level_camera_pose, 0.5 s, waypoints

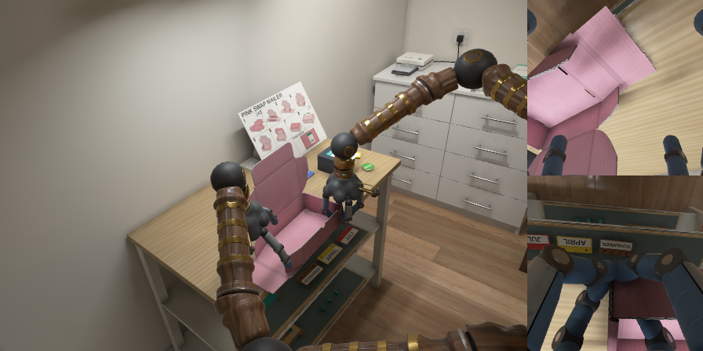R 190 856 1019, 0 100 0, -99 0 -14, 6, tips 0 -9 170, 9 1 170, -2 16 171, -16 -3 171. L -99 750 788, 10 98 19, -55 21 -81, 195, tips 0 110 179, 110 0 179, 0 -110 179, -110 0 179. Base. Camera 1683, -5 54 84, 100 10 0
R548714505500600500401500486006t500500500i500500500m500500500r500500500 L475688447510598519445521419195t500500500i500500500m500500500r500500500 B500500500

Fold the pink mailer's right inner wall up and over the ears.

R541714493500600500400500491000t500508494i482498486m500481487r519507488 L470689439511598518434521428195m500501500
